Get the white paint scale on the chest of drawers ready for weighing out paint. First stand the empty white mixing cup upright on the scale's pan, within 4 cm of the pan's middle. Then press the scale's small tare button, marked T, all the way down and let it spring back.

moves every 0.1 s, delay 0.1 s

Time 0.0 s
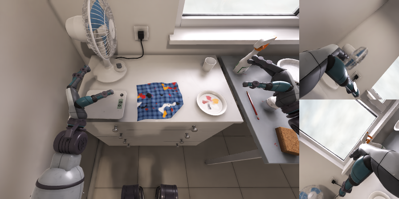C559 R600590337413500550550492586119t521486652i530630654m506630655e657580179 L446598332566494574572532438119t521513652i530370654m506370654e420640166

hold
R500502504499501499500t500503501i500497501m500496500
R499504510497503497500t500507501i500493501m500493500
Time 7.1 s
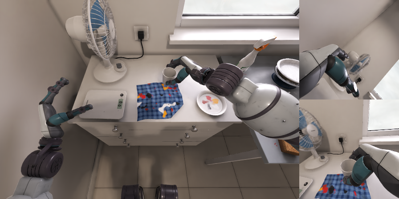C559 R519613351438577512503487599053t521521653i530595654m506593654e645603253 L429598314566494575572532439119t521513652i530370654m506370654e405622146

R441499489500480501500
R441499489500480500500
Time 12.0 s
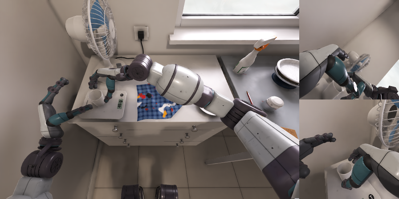C559 R440621333450577460426487566085t521505653i530611654m506611654e591612299 L429598314566494575572532438119t521513652i530370654m506370654e405622146

R541493522500499499500
R543502522
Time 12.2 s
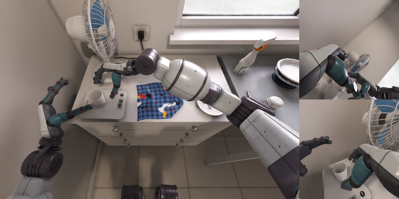C559 R448618338450577460426487566090t521503653i530613654m506613654e596609300 L429598314566494575572532438119t521513652i530370654m506370654e405622146

R540508520501500499500e528490492
R535508518e525491492
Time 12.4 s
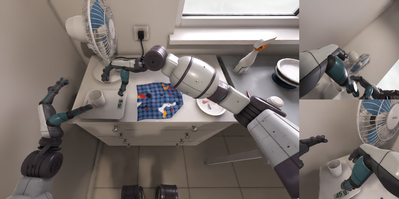C559 R456619342451577460426487566090t521503653i530613654m506613654e602607299 L429598314566494575572532438119t521513652i530370654m506370654e405622146

R529506515
R525505512
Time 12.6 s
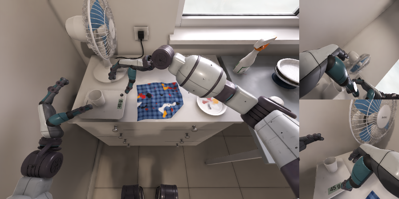C559 R463621346451578461426487566090t521503653i530613654m506613654e607605297 L429598314566494575572532438119t521513652i530370654m506370654e405622146

R519505509500500499500
R514504507
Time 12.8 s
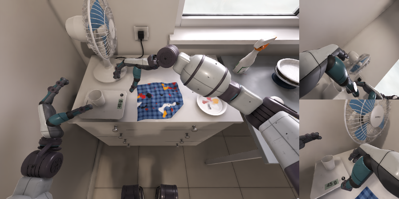C559 R468622348451578461426487566090t521503653i530613654m506613654e610604296 L429598314566494575572532438119t521513652i530370654m506370654e405622146

R508502504
hold
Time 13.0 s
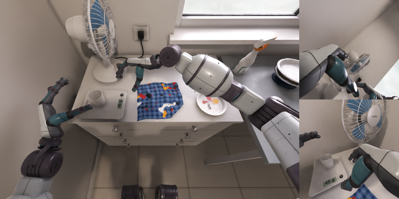C559 R471622349452578461426487566090t521503653i530613654m506613654e612604295 L429598314566494575572532438119t521513652i530370654m506370654e405622146

R500500500
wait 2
R500500500t512508502i500508499m500503501
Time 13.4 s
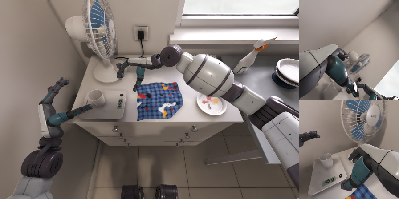C559 R471622350452578461426487566090t521503653i530613654m506613654e612603295 L429598314566494575572532438119t521513652i530370654m506370654e405622146

Rt548532497i502529492m500520501
Rt569564479i505543483m500546493
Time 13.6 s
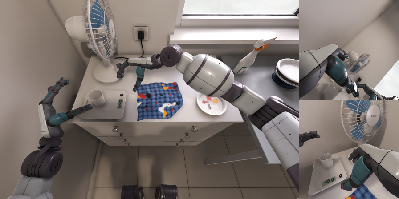C559 R471622349452578461426487566090t523504654i530615654m506614654e612603295 L429598314566494575572532438119t521513652i530370654m506370654e405622146

Rt558589455i506548472m501558482
Rt511595442i505534476m501553473
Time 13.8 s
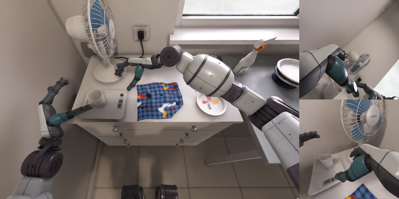C559 R471622350452578461426487566087t566530652i532639648m506634655e612603295 L429598314566494575572532439119t521513652i530370654m506370654e405622146

Rt483569454i503518485m501528482
Rt481535476i502509492m500511491
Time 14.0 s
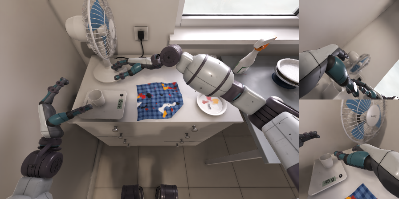C559 R471622350452578461426487566059t597591616i536667629m506674640e612603295 L429598314566494575572532439119t521513652i530370654m506370654e405622146

Rt490508496i498495505m500499501
Rt496486511i490463527m499464521
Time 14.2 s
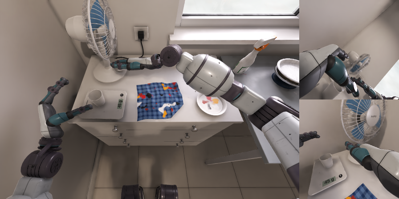C559 R471622350452578461426487566034t579625593i537674624m506684631e612603295 L429598314566494575572532439119t521513652i530370654m506370654e405622146

Rt488468517i488421536m499401514
Rt474452513i492399523m502378468
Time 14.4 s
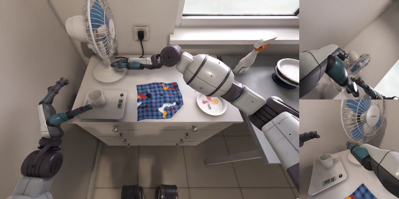C559 R471622350452578461426487566028t576623597i534665632m506677637e612603295 L429598314566494575572532439119t521513652i530370654m506370654e405622146

Rt460445497i498421505m503410443
Rt468459493m503465448
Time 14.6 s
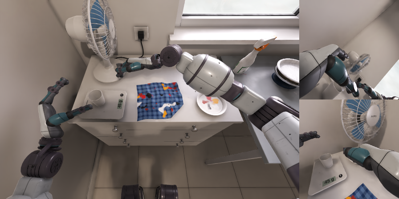C559 R471622349452578461426487566000t564598609i525604659m505589646e612603295 L429598314566494575572532439119t521513652i530370654m506370654e405622146

Rt481476493i501486496
Rt487493494m500499494
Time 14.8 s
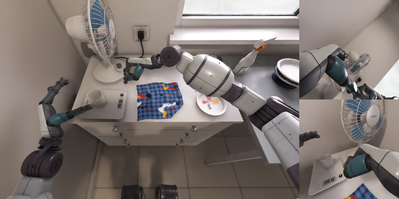C559 R471622349452578461426487566000t544566606i526558653m508555599e612603295 L429598314566494575572532439119t521513652i530370654m506370654e405622146

Rt488492497i498509503m500500498
R496505496t489494497i498510502
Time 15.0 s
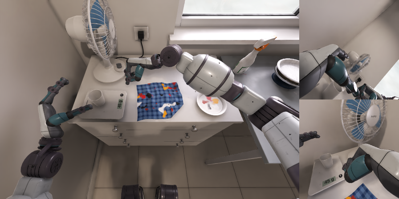C559 R471622350452578461426487566000t544562605i527552651m508554594e612603295 L429598314566494575572532439119t521513652i530370654m506370654e405622146

R491510491t489492498i498510501
R486516486t489493498i498511501
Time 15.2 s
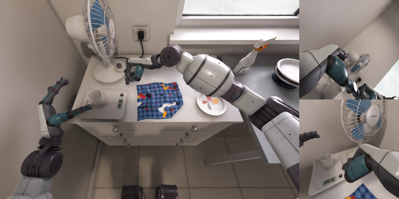C559 R470623349452578461426487566000t544563606i527551650m508554593e612604295 L429598314566494575572532439119t521513652i530370654m506370654e405622146

R484518484t494496498i498510501
R486519485t496497498i498506502
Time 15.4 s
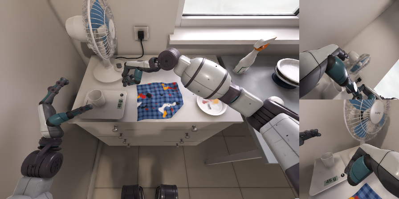C559 R468626346452578461426487566000t534556604i526560652m508555593e611606294 L429598314566494575572532438119t521513652i530370654m506370654e405622146

R489518489t497498498i499501501
R494514494t497499498i500496500
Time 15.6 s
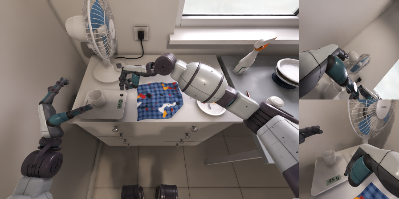C559 R465630343452578461426487566000t533555603i525565653m508555593e609608292 L429598314566494575572532438119t521513652i530370654m506370654e405622146

R497510497
R499506499t499501499i500496500
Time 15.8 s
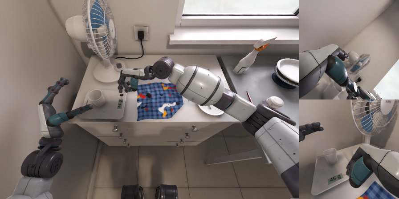C559 R463633342452578461426487566000t531554602i525564653m508555593e608610291 L429598314566494575572532438119t521513652i530370654m506370654e405622146

Ri499503502
Ri500499500
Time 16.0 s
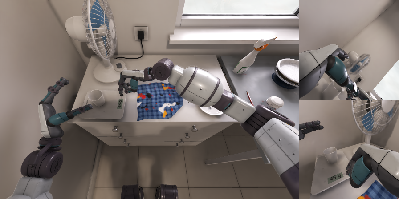C559 R463634341452578461426487566000t530554601i526561653m508555593e608611291 L429598314566494575572532439119t521513652i530370654m506370654e405622146

Rt500501499i500499500
Ri500498500
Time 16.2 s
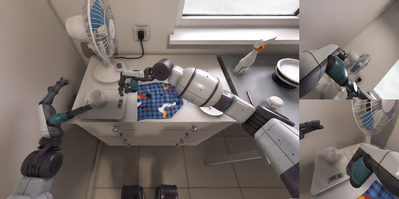C559 R463635341452578461426487566000t530554601i525562654m508555593e608611291 L429598314566494575572532439119t521513652i530370654m506370654e405622146

R500502500i500499500
R500504500i500498500
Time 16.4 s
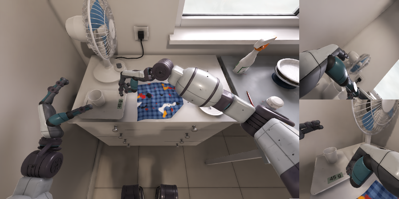C559 R463635341452578461426487566000t530555600i525562654m508555593e608611291 L429598314566494575572532439119t521513652i530370654m506370654e405622146

R500505500
R500505500i500499500
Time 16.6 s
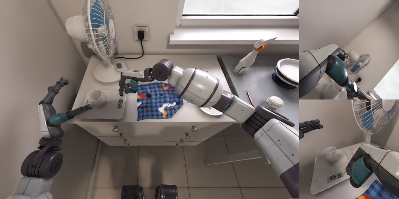C559 R463636341452578461426487566000t530555600i526560654m508555593e608611291 L429598314566494575572532438119t521513652i530370654m506370654e405622146

R500506500i500498499
R500506500i500499500
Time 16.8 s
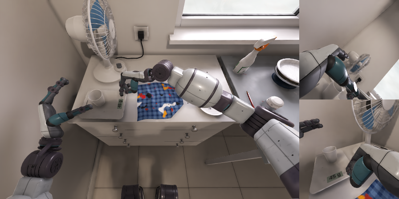C559 R463636341452578461426487566000t530555600i526560654m508555593e608611291 L429598314566494575572532438119t521513652i530370654m506370654e405622146

R501508500
R500500500i500498499
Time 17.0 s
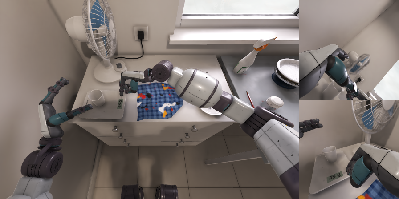C559 R463636342451578461426486566000t530555600i526559653m508555593e608612291 L429598314566494575572532439119t521513652i530370654m506370654e405622146

Ri500499500
R500500500i500498499
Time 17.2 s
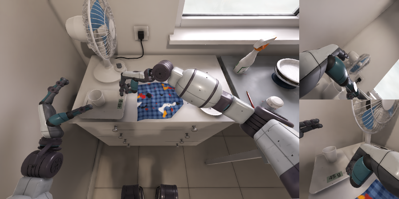C559 R463636342451578461426487566000t530555600i526559653m508555593e608611290 L429598314566494575572532438119t521513652i530370654m506370654e405622146

Ri500498499
hold
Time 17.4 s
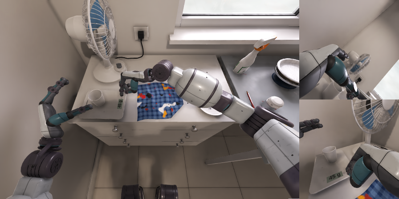C559 R463636341452578461426487566000t530555600i526558653m508555593e608611290 L429598314566494575572532438119t521513652i530370654m506370654e405622146

Ri500499500
R500499500
